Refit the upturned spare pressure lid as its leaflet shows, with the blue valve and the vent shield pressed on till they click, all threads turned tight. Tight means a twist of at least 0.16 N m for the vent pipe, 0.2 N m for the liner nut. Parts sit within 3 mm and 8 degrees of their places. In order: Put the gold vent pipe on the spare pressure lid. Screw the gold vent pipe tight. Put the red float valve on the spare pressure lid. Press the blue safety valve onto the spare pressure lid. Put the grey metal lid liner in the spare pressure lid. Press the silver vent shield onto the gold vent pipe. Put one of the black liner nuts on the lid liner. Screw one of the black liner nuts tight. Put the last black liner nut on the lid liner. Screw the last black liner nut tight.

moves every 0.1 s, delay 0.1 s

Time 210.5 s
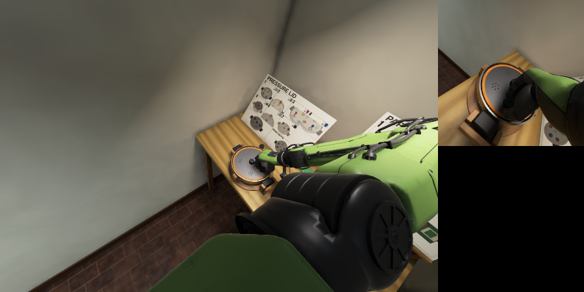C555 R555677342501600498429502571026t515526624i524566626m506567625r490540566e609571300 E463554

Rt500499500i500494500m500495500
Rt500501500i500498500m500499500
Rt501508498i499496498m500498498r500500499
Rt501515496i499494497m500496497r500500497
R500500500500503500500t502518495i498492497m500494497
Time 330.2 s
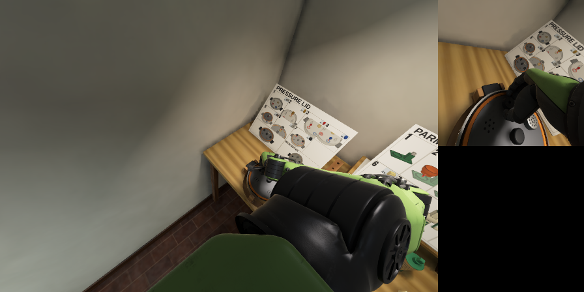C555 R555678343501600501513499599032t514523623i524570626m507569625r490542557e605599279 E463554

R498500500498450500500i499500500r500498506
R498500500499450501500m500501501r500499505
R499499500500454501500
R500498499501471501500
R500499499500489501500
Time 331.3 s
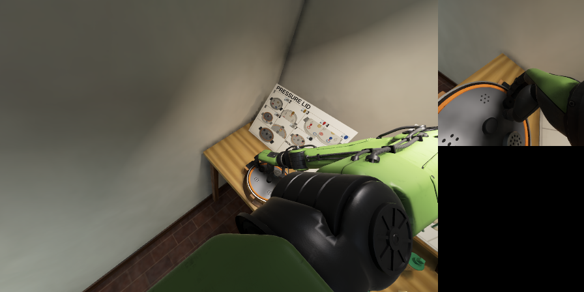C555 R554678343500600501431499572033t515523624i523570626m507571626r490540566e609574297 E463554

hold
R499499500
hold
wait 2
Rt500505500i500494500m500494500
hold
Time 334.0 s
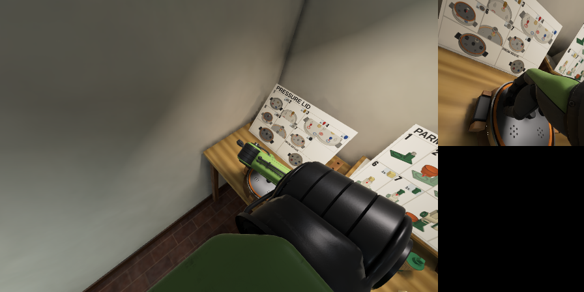C555 R554678343500600500597500526018t515529624i524562625m506563626r490543556e581622280 E463554

hold
hold
Rt501511497i499495499m500493498
R500500500500497500500t500504499i500498499m500498499
R501500501499480502500t500499500i500501500m500501500
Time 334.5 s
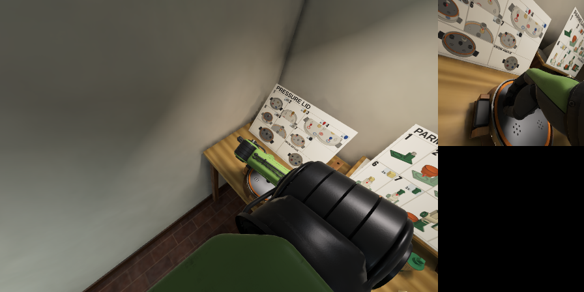C555 R554678343501600500598499518019t515529624i524562625m507564626r490543556e577624282 E463554

R501501501499462502500t500498500i500502500m500502500
R501500500499453502500t500497500i500503500m500503500
R500500499500451501500t499497500i500504500m500504500
R499500500501450500500t499496500i500505500m500505500r500498504
R498500500502450500500t499498500i500504500r500497506
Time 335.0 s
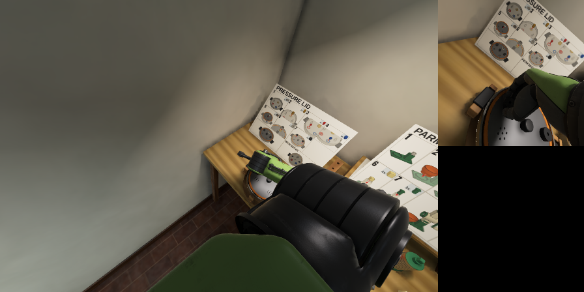C555 R554678343500600499563501578028t515525624i524566625m507568626r490543556e592614277 E463554

R498500500502450500500r500498507
R499500500501450500500r500500506
R500500500499450500500i499501500m500500499r500500504
R499499500498450500500
R498500500499450501500
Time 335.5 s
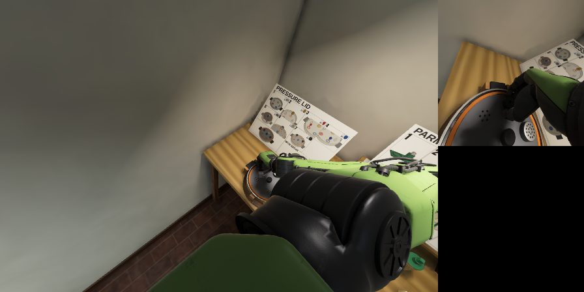C555 R554678343501600501487500599032t515523624i524570625m507571626r490540565e609588285 E463554

R499499500500454501500
R501498499501471501500
R500499499500489501500
hold
hold
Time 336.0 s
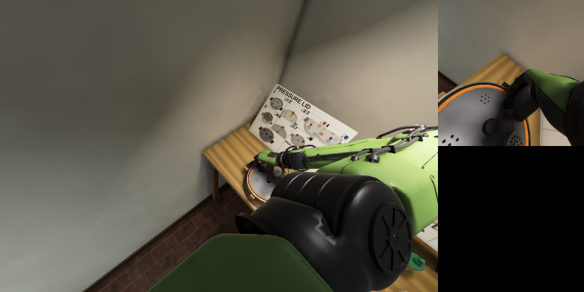C555 R554678342500600501431499572032t515523624i523570625m507570625r490540566e609574297 E463554

Rt500505500i500497500m500496500
R500500501i500496500
Rt500505500i500496500m500496500
Rt500505500i500496500m500496500
Rt500499500i500496500m500496500
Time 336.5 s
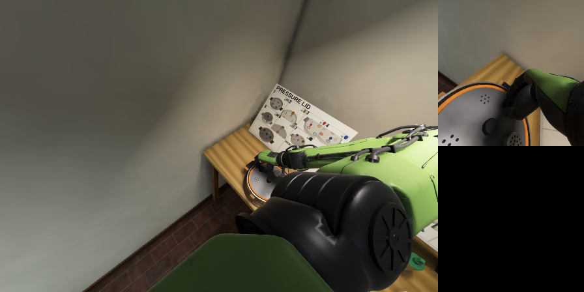C555 R554678343500600500431499572023t515528625i523566625m507566625r490540566e609574297 E463554

Rt500499500i500496500m500495500
Rt500505499i500499500m500499500
Rt501512497i500497499m499497498r500500498
Rt502517495i499494498m499494497r500500497
Rt502517495r500500497
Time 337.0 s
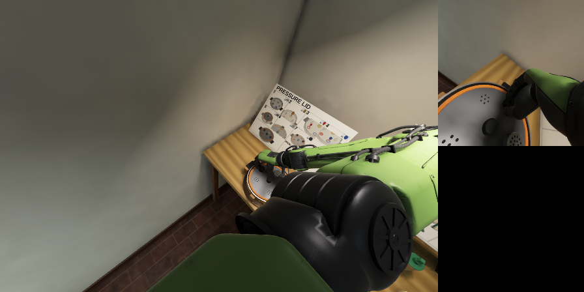C555 R554678343500600500431499572020t515529624i524564625m506564625r490540565e609574297 E463554

R499500500500503500500i499492498m500493498r500500497
R499501501499520499500t501512497i499493498m500494498r500500497
R499501501499538499500t501511497i499494498m500495498r500500497
R500501501500548500500t501514496r500501497
R500501500501550500500t502516495i499494498m500495498r500501497
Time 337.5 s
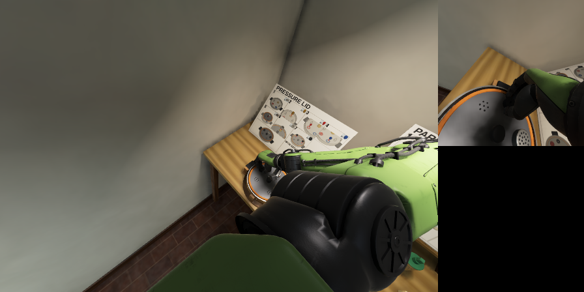C555 R554678343500600500461501592019t514529624i524563625m506563625r490540560e610578293 E463554

R500501501501550500500t502517495
R500501501500550500500t502516496r500501498
R500501501499550500500
R500500502498550500500
R501500502498550500500
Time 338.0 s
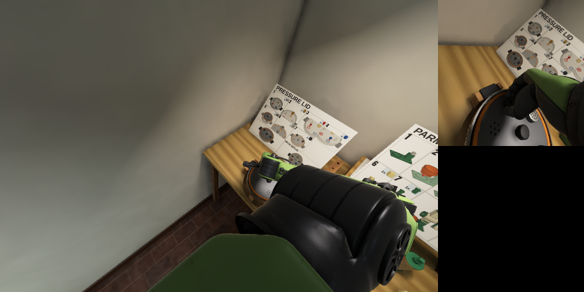C555 R554678343499600500548500588018t514530624i524564625m506563625r490542556e601605277 E463554

R501501501499550500500
R501500500501550499500
R501500500501546497500
R500500500500530497500
Rt504515495i498493498m500494498r500501500
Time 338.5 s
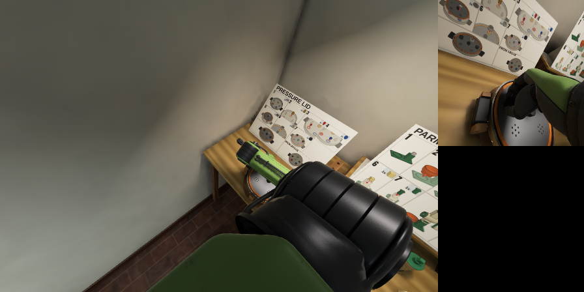C555 R554678343501600500598499521018t513530624i524564625m506564625r490542556e580623281 E463554

hold
R501500500501500500500
hold
R501500500500500500500
Rt502511497i499494498m500495498
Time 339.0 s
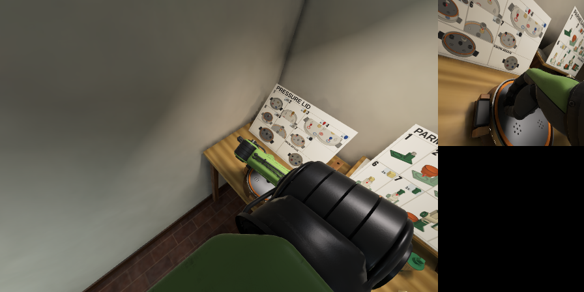C555 R554678343501600501599499517019t514530624i523564625m506563625r490543556e577624282 E463554

Rt501504499i500498499m500498499
R501500500500497500500t500499500i500501500m500501500
R501500501499480502500t500498500i500503500m500503500
R501500501499462502500t500498500i500504500m500504500
R501500500499453502500t500497500i500505500m500504500
R500500499500451501500t500497500i500502500m500503500
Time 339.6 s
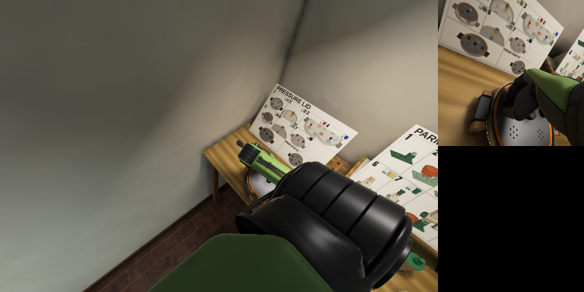C555 R555678343499600499590501543025t515526624i523567625m506566625r490543556e584620279 E463554

R499500499501451500500
R498500500502451500500m500501500
R498501500501451500500i500501500m500501500r500498505
R498500499501451500500r500499505
R499500499499451500500r500499505
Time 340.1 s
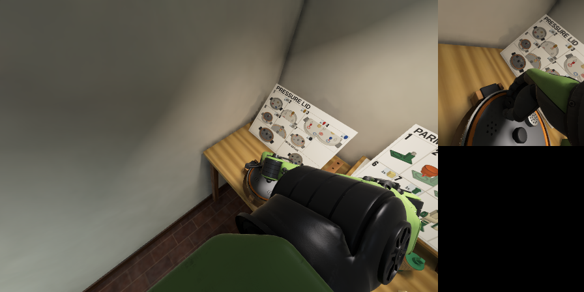C555 R554678343501600501523499597031t515524624i523569625m506569625r490542557e604600279 E463554

R499500500499450501500m500501500r500499505
R498500501499451501500r500499504
R499499500501455501500r500499503
R500499499501471501500
R501499499
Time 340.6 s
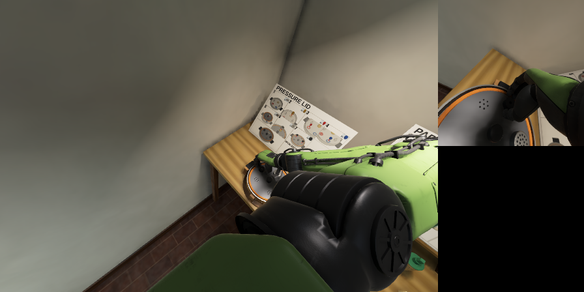C555 R554678343500600501440500580032t515524624i523570625m506570625r490540565e610576294 E463554

hold
hold
R500500500500500500500t500504500i500498500m500497500
Rt500505500i500497500m500496500
Rt500505500m500496500
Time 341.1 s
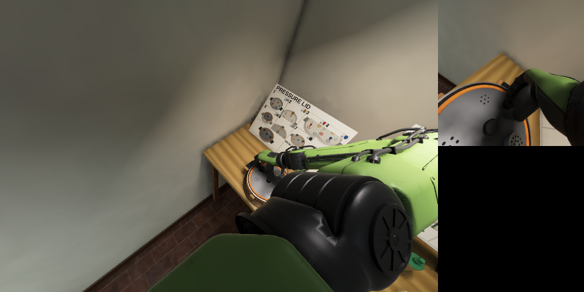C555 R554678343499600501432499574030t515524624i523570625m506570625r490540566e610575296 E463554

Rt500499500i500497500m500496500
Rt500499500i500497501m500496501
Ri500497501m500496501
Ri500496500m500495500
Ri500494500m500497500
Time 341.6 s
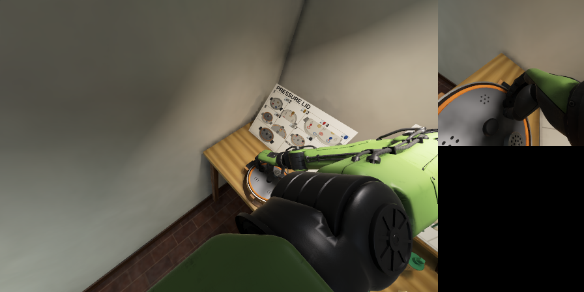C555 R554678343499600501432499574023t515526625i524565626m506563626r490540566e610575296 E463554

Ri500494500m500500499
Rt501505499i500498499m500497499
Rt501511498i499496498m500494498r500501498
Rt502517496i499493497m500492497r500500497
R500500499500503500500t501514497r500500497
R499501500499520499500r500500497
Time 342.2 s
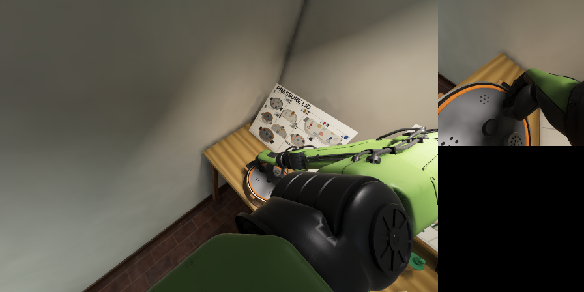C555 R554678343499600501432499574019t515527624i524562626m506561626r490540564e610575296 E463554

R499500500499538499500t502514496r500500497
R500500500500548500500t503515496m500492497r500500497
R500500500501550501500i498493498r500501497
R500500500501550500500r500501497
R500500500500549500500
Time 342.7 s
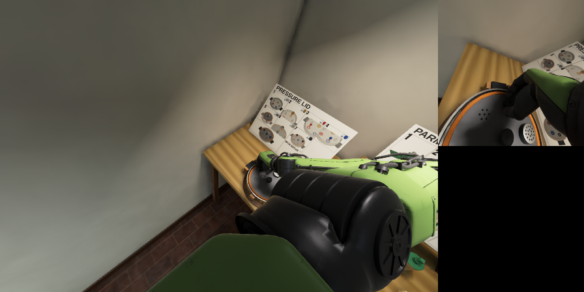C555 R554678343500600500490500599018t515528624i524562625m507561625r490541559e609588285 E463554

R499500500499550500500
R499500501498550501500r500501499
R500500501499550501500
R500500501499549500500
R500500501500549498500
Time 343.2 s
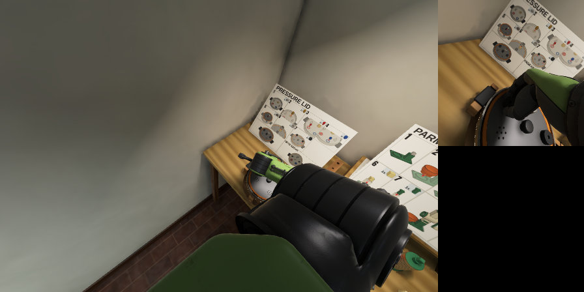C555 R554678343498600499572502570018t515528624i524562625m507561625r490542556e592615277 E463554

R499500500501546497500
R499500500501530498500
hold
hold
R500500501500500500500
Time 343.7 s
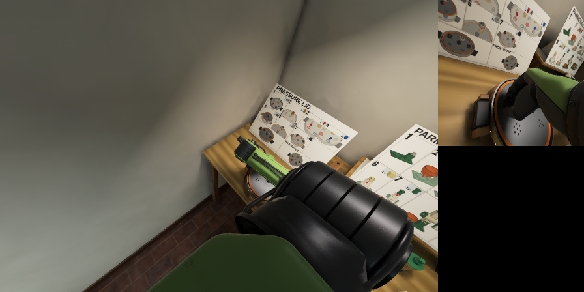C555 R554678342501600500599499515018t515528624i524562626m507561625r490542556e577624282 E463554

Rt501511497i499494498m499494498r500501499
Rt500504499i500498499m500498499r500501500
R500500501500496500500t500499500i500501500m500501500r500499500
R501499501499480502500t500498500i500502500m500502500r500499501
R501500501499462503500t500497500i500503500m500503500
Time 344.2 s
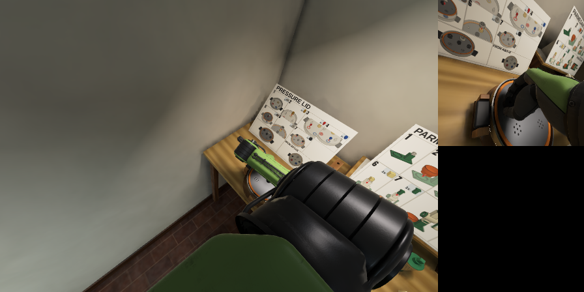C555 R554678343501600500599499517021t514527624i524563625m506562626r490543556e577624282 E463554

R500500500499453502500t500496500i500504500m500504500
R499500500500451501500t500495500i500506500m500508500r500499504
R499500500501450500500t501499500m500506500r500499505
R499500499502451499500r500498506
R499500499502451500500r500499505
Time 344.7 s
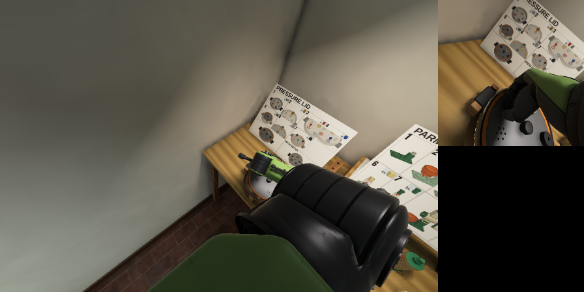C555 R554678343500600499556501583033t515522624i524570625m506570626r490541560e596610277 E463554

R499500500501451500500r500500504
R500501500500451500500
R500501500499451500500
R499500500499451501500m500499500
R500499500501454501500
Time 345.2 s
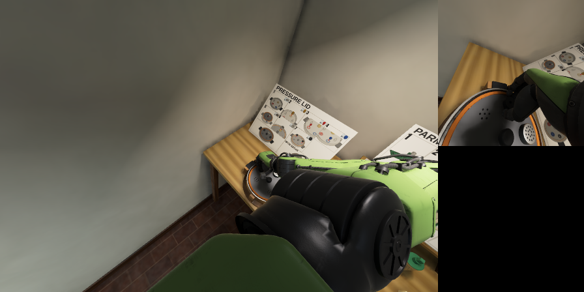C555 R554678343501600500470500595033t515523624i524570625m506571626r490540566e610584288 E463554

R501499499501471501500
hold
hold
R500499500500500500500
R500500501
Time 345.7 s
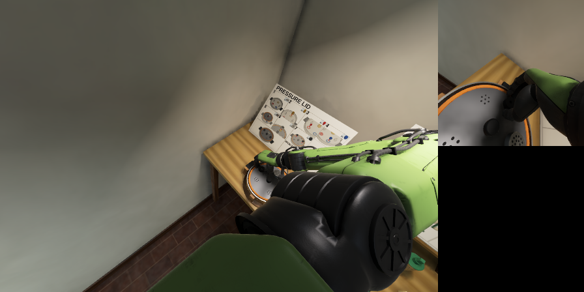C555 R554678343499600501432499574032t515523624i524570625m506570626r490540566e610575296 E463554

hold
Rt500504500i500495500m500495500
Rt500505500m500494500
Rt500505500i500494500m500494500
Rt500504500i500494500m500494500
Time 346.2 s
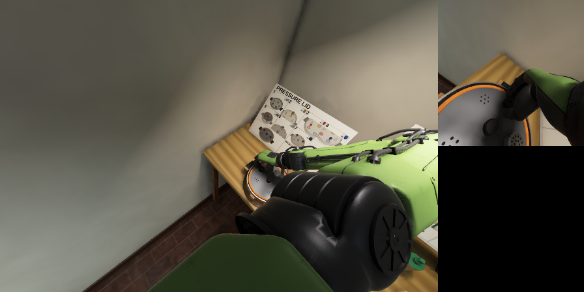C555 R554678343499600501432499574025t515526624i524567626m506566626r490540566e610575296 E463554

Rt500499500i500494500m500494500
Rt500501500i500498500m500498499
Rt500508498i499498499m500496498
Rt501515496i499496498m500494497r500500497
R500500499500503500500t501518495i499493498m499492497
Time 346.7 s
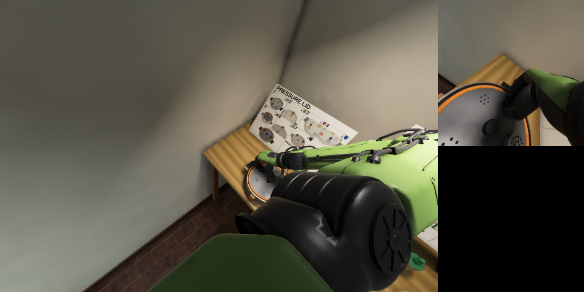C555 R554678343499600501432499574020t515527625i524562626m506562626r490540566e610575296 E463554

R499501501499520499500m499492496r500500497
R500500501498538499500r500500497
R501500500499547500500i499494498
R501500500501549500500r500500497
R500500500501549500500
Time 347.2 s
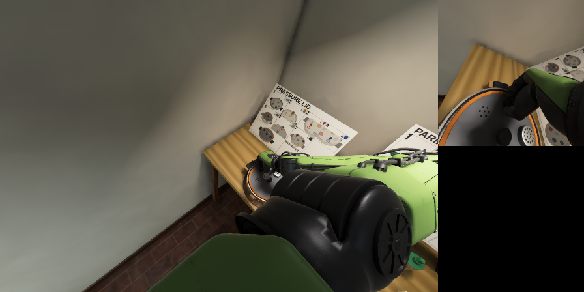C555 R554678343500600500480500598018t515528624i524561625m506562625r490541561e610583288 E463554

R500500500500549500500r500501497
R500500501499548500500
R501500501498548500500
R501500501498549500500t503515496m500491497r500501498
R501500500499549500500
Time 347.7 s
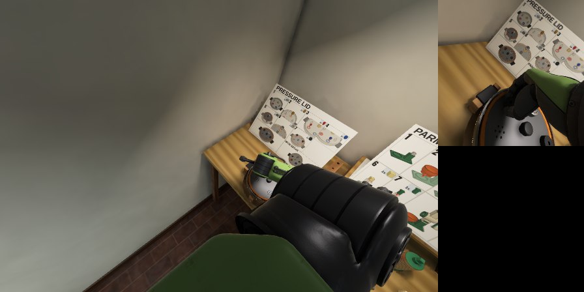C555 R554678343499600499564501577018t514529624i524562625m506563625r490542557e596610276 E463554

R501500500500549499500
R500500500501545497500
R500500500500529497500
R500500500
hold
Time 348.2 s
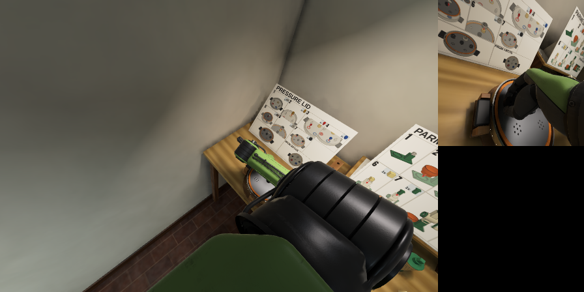C555 R554678343501600500599499517018t515529624i524562625m506563626r490542556e577624282 E463554

hold
Rt501507498i499496499m500495498
R501500500500496500500t499500500i500501500m500501500
R501500501500480502500t500499500i500502500m500502500
R501500501499463502500t500498500i500503500m500503500
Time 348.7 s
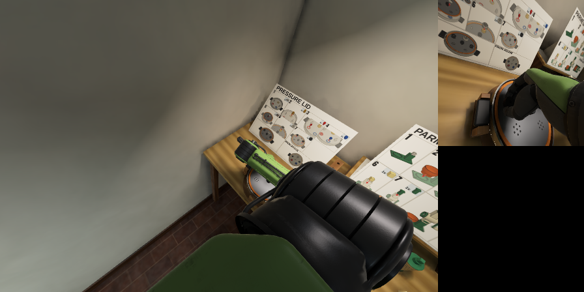C555 R554678343501600500598499519020t515528624i524563626m506564626r490542556e577624282 E463554

R501499500499453501500t500497500i500504500m500504500
R501500499500450500500t499495500i500506500m500506500r500499503
R499500499501450500500r500499505
R498500500502451500500t500499500r500498506
R499500500502451500500r500499506
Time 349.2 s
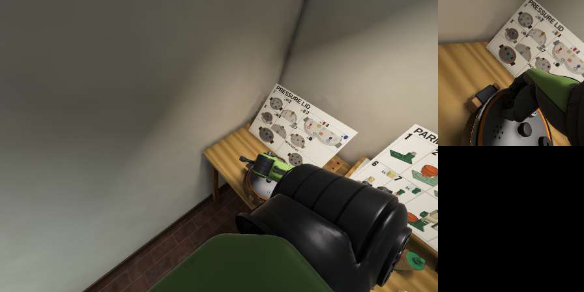C555 R554678343500600499548500588033t515522625i524570626m506571626r490541560e596610277 E463554

R499500500501451500500t500501500m500499500r500499505
R500500499499450500500m500499499
R500500500499450500500
R499500500499451501500
R499499500501454501500r500500501
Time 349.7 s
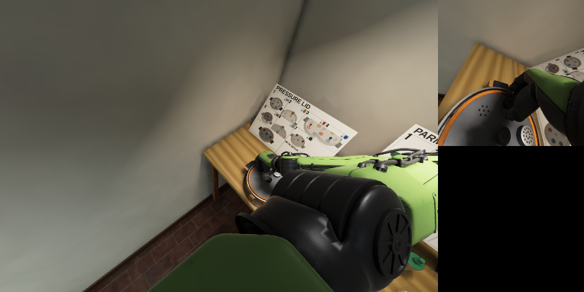C555 R554678343501600500462500592032t515523625i524570626m506570625r490540565e610583288 E463554

R500499499501471501500
R501499499500489501500
hold
hold
Rt500505500i499495500m500496500
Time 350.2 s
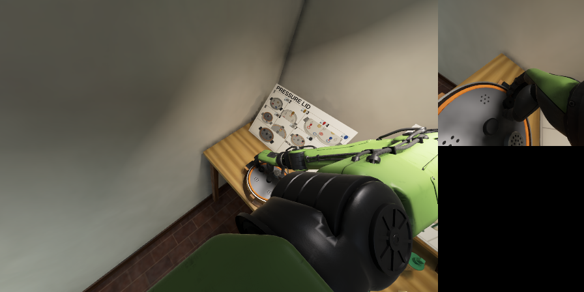C555 R554678343499600501432499573032t515523625i524570626m506570625r490540566e610575296 E463554

Ri499494500
Rt500505500i500494500m500496500
Rt500505500i500494500m500496500
Rt499500500i500499500m500496501
Rm500498500
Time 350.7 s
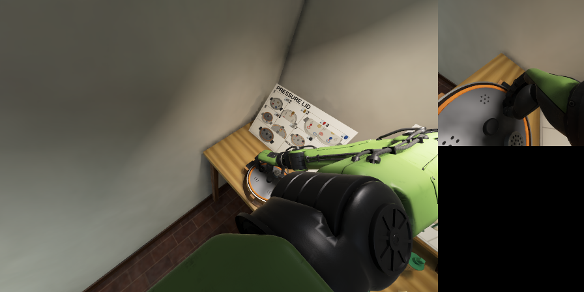C555 R554678343499600501432499574022t515528625i524564626m506565625r490540566e610575296 E463554

Rt501507498i499495499m500498499r500500499
Rt501513497i499492498m500497498r500500497
R500500500500503500500t501511497i499493498
R499501501499520499500t501512497i499493498m500496498r500500497
R499501501499538499500t501511497r500500497
R500500500500547500500t502513497r500500497
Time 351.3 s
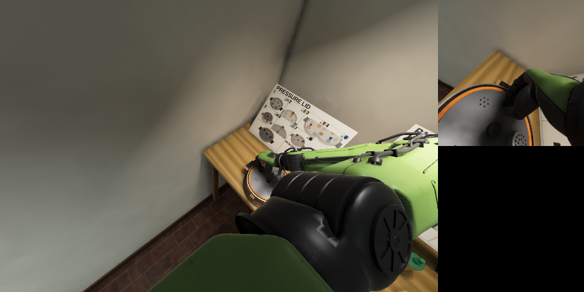C555 R554678343500600500448500585019t514529624i524562626m506564625r490540563e610576294 E463554

R501500500501549500500t503515496i499493498m500496499r500500497
R500501501501549500500t503516495i498492497m499495498r500501497
R500501501500549500500m499494498r500501497
R500500501499549500500
R501500502498549500500i499491497m500495498r500501498
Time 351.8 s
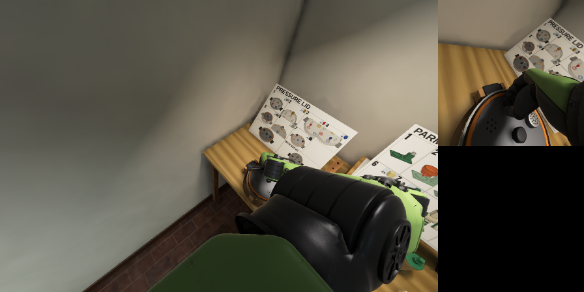C555 R554678343499600500533500594018t515530624i524563625m506563624r490541558e604600279 E463554

R501500502498549500500
R501500501499549500500
R501500501500549499500r500502499
R501500500501545497500
R500500500500528497500
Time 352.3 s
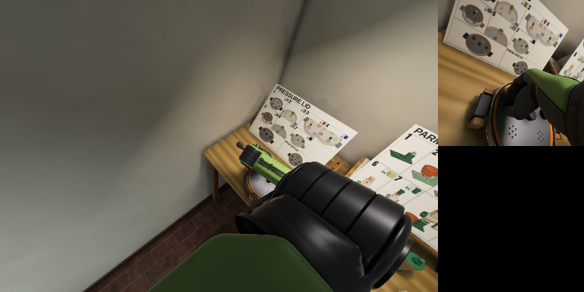C555 R554678343499600500594501533018t514530624i525563625m506563624r490543556e583621279 E463554

R501500500500511498500
hold
Rt504512497i498492498
Rt503507498i498495499m500497499
Rt500503500i499498500m500499500
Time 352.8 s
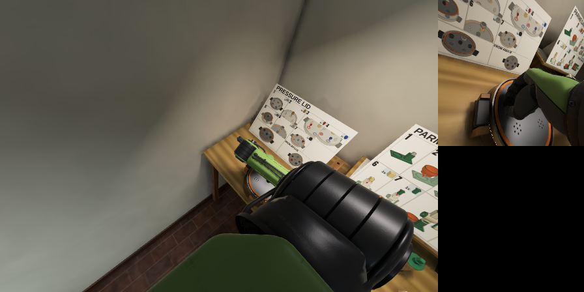C555 R554678343501600500599499517018t515530624i525563625m506563624r490544555e577624282 E463554

R501500501500496500500t499500500i500501500m500501500
R501500501499480502500t499499500i501502500m500503500
R501500501499462502500t500498500i501504500m500504500
R501500500500453502500t500497500i500505500m500504500
R500500499500451501500t500497499i499505499r500498504
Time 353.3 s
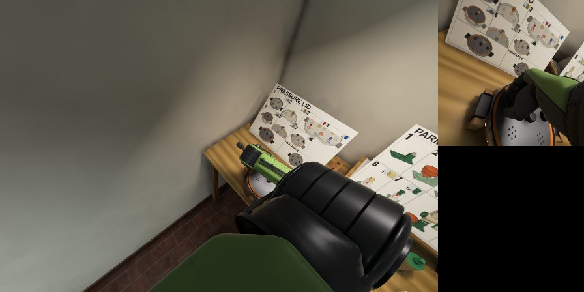C555 R555678343499600499586501551026t515526625i525566626m506567625r490544555e584621279 E463554

R499500499501451499500t500497499m500502500r500499505
R498500500502451499500t500498500i499502500r500499505
R499500500502451500500m501501501r500499505
R499500499501450501500r500499505
R499500499500450501500t500501500r500499504
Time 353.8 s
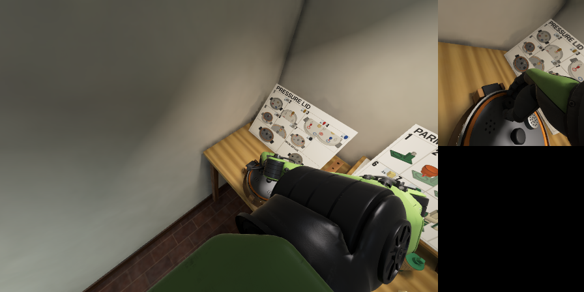C555 R554678343501600501515499599033t515522624i524571625m506570625r490541563e604600279 E463554

R499500500499451500500
R498500500500451500500
R499499500501454501500
R501499499501471501500
R501499499500489501500
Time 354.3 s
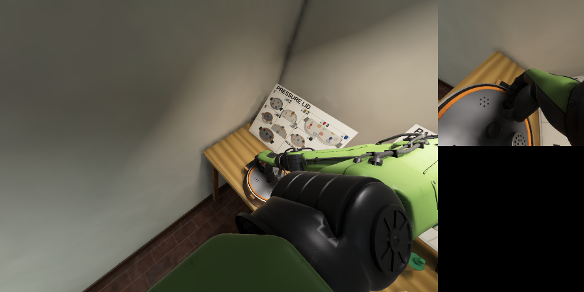C555 R554678343500600501435499576032t515523624i524571625m507570626r490541566e610577294 E463554

hold
hold
Rt500504500i500496500m500495500
Rt500505500m500494500
Ri500495500m500494499
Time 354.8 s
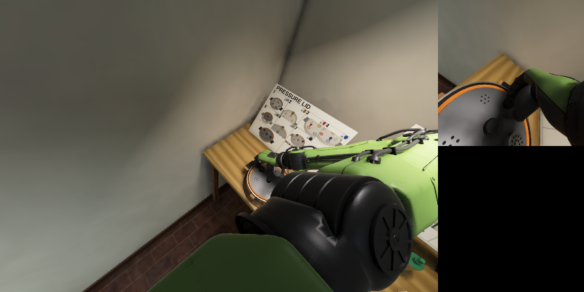C555 R554678343499600501432499574028t515525624i524569625m507567626r490541566e610575296 E463554

Rt500504500i500495500m500494499
Rt500499500i500495500m500495500
Ri500495500m499500500
Rt501506499i500498500m499498499
Rt501512497i499496498m500495497r500500498
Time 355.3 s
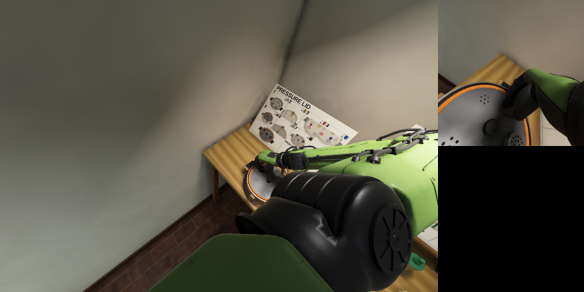C555 R554678343499600501432499574022t515526624i524563626m506563626r490541566e610575296 E463554

R500500499500503500500t501512497i499496498m500495498r500500497
R499501500499520499500i499495498r500500497
R499501501499538499500i499494498m500494498r500500497
R500500500500548500500t502511497r500500497
R500500500501549500500t502514497i499494499m500494498
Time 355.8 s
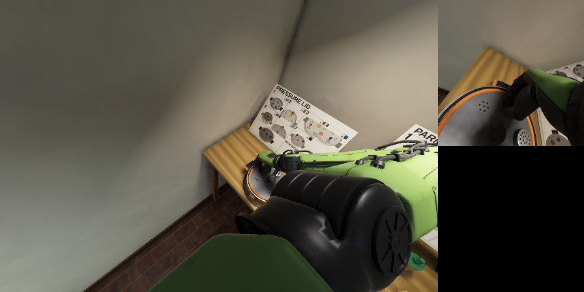C555 R554678343500600500463500593019t514528624i524563625m506562625r490541561e610580292 E463554

R500500501501549500500t502515496i499493498m499493497r500501497
R500500501500550500500t502516496
R500500501499550500500r500501497
R500500501498549501500r500501498
R501500501498549501500
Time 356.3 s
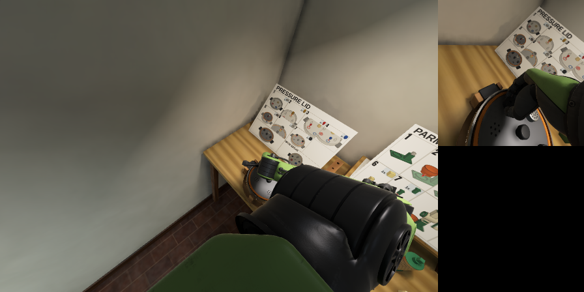C555 R554678343499600500550501586018t514529624i524563625m506562625r490542557e600606277 E463554

R501500501499549500500
R501500501500550498500
R500500500501546497500t506515496r500501499
R500500500501529497500
hold
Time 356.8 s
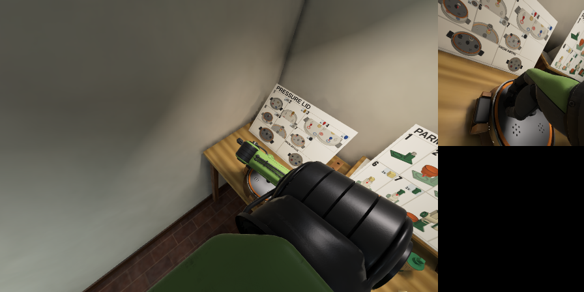C555 R554678343500600500598500520018t510530624i524562625m506564625r490543556e579623281 E463554

R502500499500502499500t509514496m500489496
hold
R501500500t508511497i499495498m500492497
R500500501t502504499i500498499m499498499
Rt499500500i500501500m499502500
Rt499499500i500503500m500503500
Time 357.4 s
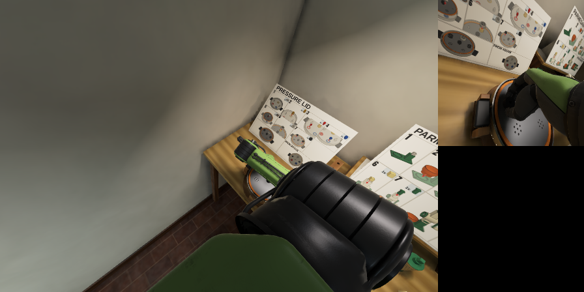C555 R554678343501600500599499516019t511528624i524562624m506563625r490543555e576624282 E463554

R500500501500497500500t500498500i500504500m500504500
R500500501500481502500t501497500i500505500m500505500
R501500501499463503500t504496500i500505501m500504500r500498504
R501500499499454502500t504497500r500497506
R500500499500452500500t503499500i499502500r500498507
